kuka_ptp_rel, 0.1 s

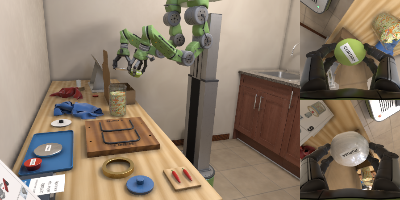R joints 1 -19 64 76 71 -146 -83, 486 -153 201, 15 20 -97, -83 55 -1, 92, tips 18 -55 147, 18 53 147, -18 52 147, -18 -54 147. L joints 11 -24 63 87 136 152 -25, 465 191 228, 23 -27 -94, 77 64 0, 61, tips 19 39 146, 18 -38 146, -18 -39 146, -18 39 146. Torso joints 847. Base. Camera 814 1572 460, -29 -91 -28, -95 30 2

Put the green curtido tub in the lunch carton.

R: PTP_REL {A1 -3.68, A2 4.67, A3 -2.90, A4 -3.74, A5 -3.08, A6 0.67, A7 -0.77}
R: GRIP(77.1)
L: PTP_REL {A1 -0.04, A2 -0.16, A3 0.08, A4 0.15, A5 -0.05, A6 0.04, A7 0.00}
L: GRIP(46.6)
